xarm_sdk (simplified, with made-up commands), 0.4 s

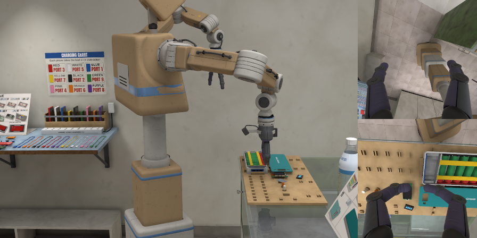R 304 -409 57, 0 0 -100, 42 91 0, 24, tips 0 -21 130, 0 20 130. L 396 218 267, 0 0 -100, 0 -100 0, 126, tips 0 75 146, 0 -74 147. Base. Camera -525 -1775 580, 33 92 -22, 94 -35 -3
right.set_servo_cartesian([303.8, -409.0, 57.0, 180.0, 0.0, 155.3])
right.set_gripper_position(165)
right.move_thumb(0.0, -21.0, 130.1)
right.move_index(0.0, 20.0, 130.3)
left.set_servo_cartesian([395.9, 217.7, 267.3, -179.9, 0.1, 0.0])
left.set_gripper_position(850)
left.move_thumb(0.0, 74.6, 146.0)
left.move_index(0.0, -74.1, 146.5)
base.move(0.0, 0.0, 0.0)

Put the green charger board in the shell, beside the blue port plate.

right.set_servo_cartesian([333.7, -452.2, 44.3, 180.0, 0.0, 155.2])
right.set_gripper_position(167)
right.move_thumb(0.0, -20.7, 130.7)
right.move_index(0.0, 20.3, 130.2)
left.set_servo_cartesian([396.1, 217.3, 267.3, -180.0, 0.1, 0.0])
